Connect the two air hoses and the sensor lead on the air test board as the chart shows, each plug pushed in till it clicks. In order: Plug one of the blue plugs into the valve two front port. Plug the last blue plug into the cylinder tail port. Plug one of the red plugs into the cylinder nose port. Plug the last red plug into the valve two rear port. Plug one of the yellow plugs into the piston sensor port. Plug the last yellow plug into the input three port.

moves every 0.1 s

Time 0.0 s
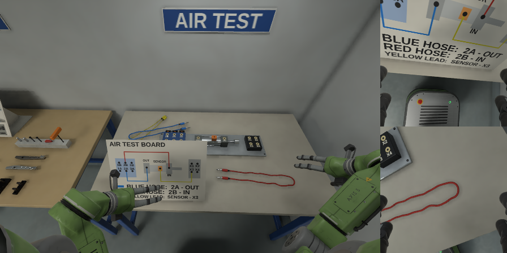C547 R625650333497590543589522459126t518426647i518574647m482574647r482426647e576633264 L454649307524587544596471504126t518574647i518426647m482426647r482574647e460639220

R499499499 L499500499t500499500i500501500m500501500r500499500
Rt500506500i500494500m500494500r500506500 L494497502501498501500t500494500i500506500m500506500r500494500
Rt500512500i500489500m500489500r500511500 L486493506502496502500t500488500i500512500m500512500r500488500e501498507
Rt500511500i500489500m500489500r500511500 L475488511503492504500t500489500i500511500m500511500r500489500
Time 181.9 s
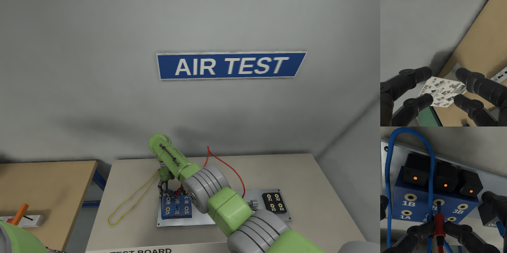C547 R484691328524587457590496543110t518428646i518554651m482506645r482483647e511608297 L323592302453565560540576449026t518521646i518479647m482479647r482521647e412601252

hold
hold
hold
R501502498
R501505498
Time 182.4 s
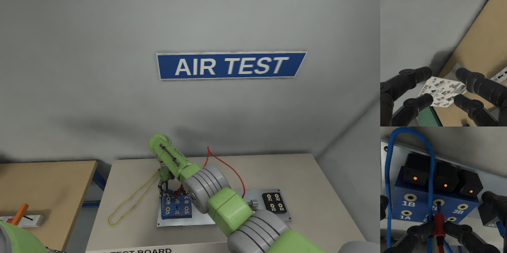C547 R484691328524587457590496543110t518428646i518554651m482506645r482483647e511608297 L323592302453565560540576449026t518521646i518479647m482479647r482521647e412601252

R501507498
R501507498
R502508498
R502508499
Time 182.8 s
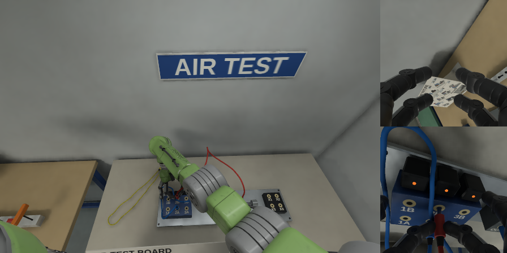C547 R484694328524587456590496543110t518428646i518554651m482506645r482483647e511608298 L323592302452565560540576449026t518521646i518479647m482479647r482521647e412601253

R501508499
R502510498
R502511498
R502512498
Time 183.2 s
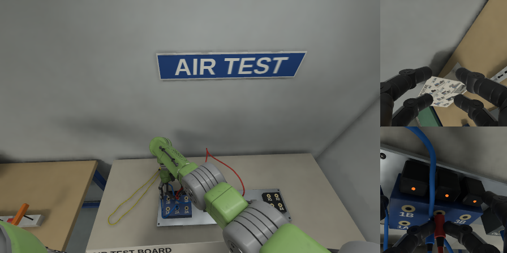C547 R484696328524587456590496543110t518428646i518554651m482506645r482483647e510608300 L323592302452565560540576449026t518521646i518479647m482479647r482521647e412601253

R502510498
R501508498
hold
hold
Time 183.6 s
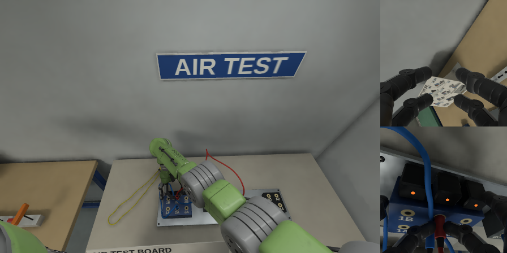C547 R484697328524587456590496543110t518428646i518554651m482506645r482484646e509608301 L323592302452565560540576449026t518521646i518479647m482479647r482521647e412601253

R502504498
R502502498
R502499498
R502497498
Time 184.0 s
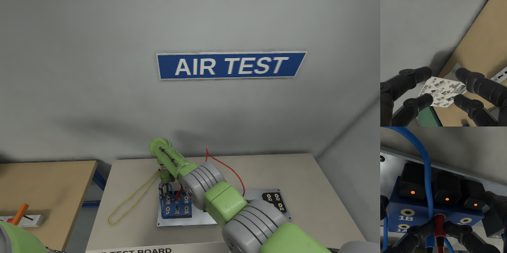C547 R484697328524587456590496543110t518428646i518554651m482506645r482483647e510608299 L323592302453565560540576449026t518521646i518479647m482479647r482521647e412601253

R502496498e503504494
R501495498
hold
hold
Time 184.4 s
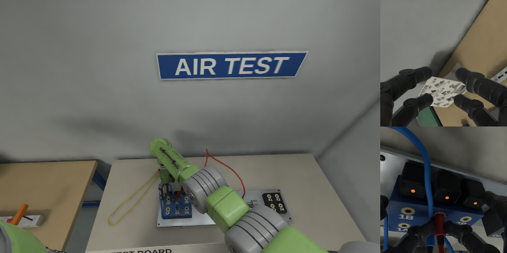C547 R484697327524587457590496542110t518428646i518554651m482506645r482484647e511610297 L324592302453565560540576449026t518521646i518479647m482479647r482521647e412600252

hold
hold
Rt500494499i500516496m500505499r500498499
Rm500506499r500493499
Rt500494498i500516495m500506499
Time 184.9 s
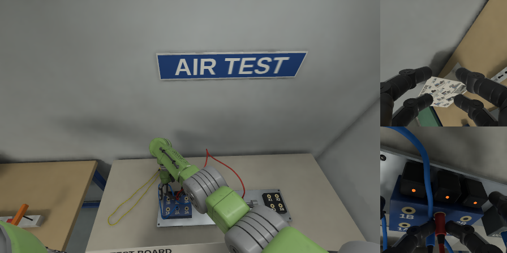C547 R484696327524587457590496543126t518423645i518565649m482510645r482482646e511610297 L323592302452565560540576449026t518521646i518479647m482479647r482521647e412601252

Rt500493497i500514495m500506499r500492499
R502500498t500493497i500511496m500509501r500490501
Rt500494498i500508497m500511502r500493502
Rt500495498i500506498m500512502
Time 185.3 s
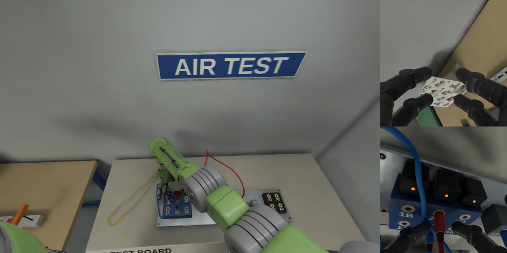C547 R484696328524587457590496543126t518415642i518579644m482519645r482475646e510609298 L323592302452565560540576449026t518521646i518479647m482479647r482521647e412601252

Rt500496498i500505498
hold
Ri500502499
hold
Rt500501500r500498500
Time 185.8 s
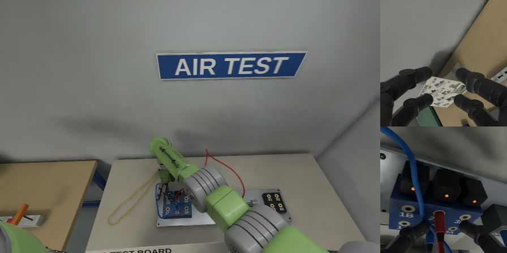C547 R484696328524587457590496543126t518411640i518584642m482527646r482474646e510609298 L323592302452565560540576449026t518521646i518479647m482479647r482521647e412601252

R501498499t500517507i500487505m500501500
R499488503t500523506i500481505
R496476508t500522504i500480503
R491460515t500517501i500486501e494477510
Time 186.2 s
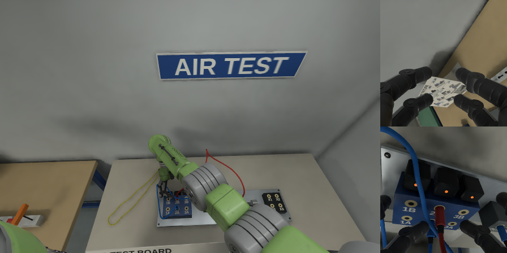C547 R483691329524587457590496543116t518434647i518566647m482528646r482473646e510606299 L323592302452565560540576449026t518521646i518479647m482479647r482521647e412601252

R489448521501500500500t500515500i500488500e492472512
R485444528506495502500t500516500i500488500e491473507
R482446532513490503500t500516500i500488500
R478450534520485504500t500514500i500488500
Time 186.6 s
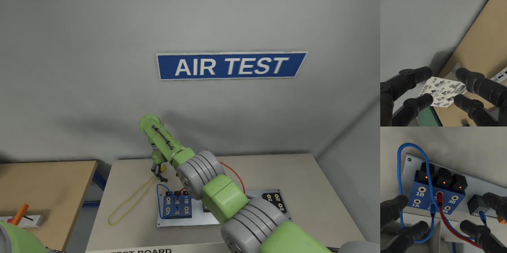C547 R476670341524591467587494548081t518454647i518551647m482528646r482473646e507597301 L323593302452565560540576449026t518521646i518479647m482479647r482521647e412601252

R477453533525482505500t500511500i500488500
R478454529528482505500t500512500i500488500
R482453524528484505500t500505500i500488500
R492454519525488509500t500505500i500488500
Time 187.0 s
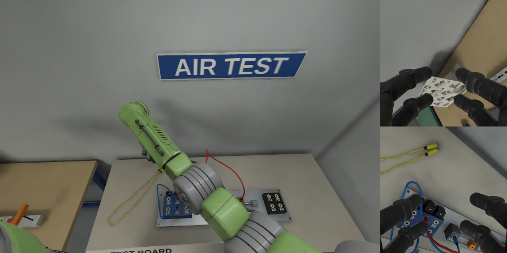C547 R467651356520598509574479563052t518468647i518537647m482528646r482473646e506600293 L324593302453565560540576449026t518521646i518479647m482479647r482521647e412601252

R505457515521492513500t500506499i500493499m500492499r500507499
R522465511514497520500t500516496i500482496m500479494r500521494e532527487 Le499499501
R534474506506502525500t500501500i500497500m500502500r500498500e540525490
R541483501500504526500i500501501e544519492
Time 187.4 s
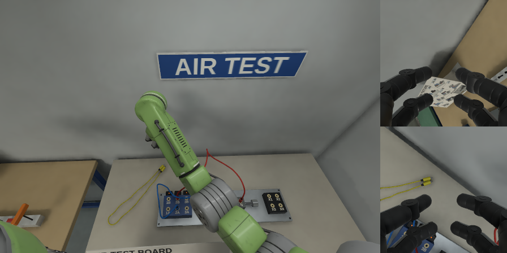C547 R472635361493595531576486563028t518479645i518522645m482516644r482484644e518610287 L324592302453565560540576449026t518521646i518479647m482479647r482521647e413600253

R543487498496505525500m500512503r500488503e543514493
R550487498496506523500e543513492
R558485501498507521500
R564484505500509516500
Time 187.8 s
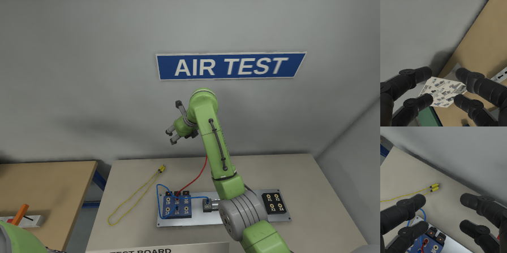C547 R491629362464588530581514557039t518472647i518527646m482528647r482472647e536616283 L323593302453565560540576449026t518521646i518479647m482479647r482521647e412600252

R566486508502510511500
R566488511504511506500
R566490512505511503500e523505498 Le500499500
R567492511505512500500e521504498
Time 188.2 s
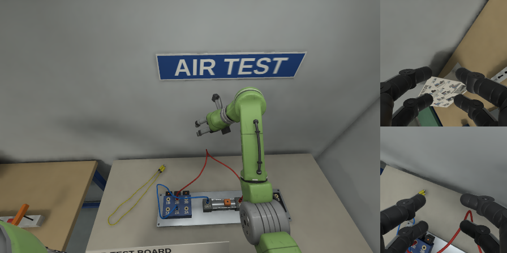C547 R518623367459582540587521545039t518472647i518527646m482528647r482472647e548618280 L323593302453565560540576449026t518521646i518479647m482479647r482521647e412600253

R567493510505512498500e519503499 Le500499500
R567493507505512496500e518502498 Le500498500
R567494504505513495500
R567494500504513495500
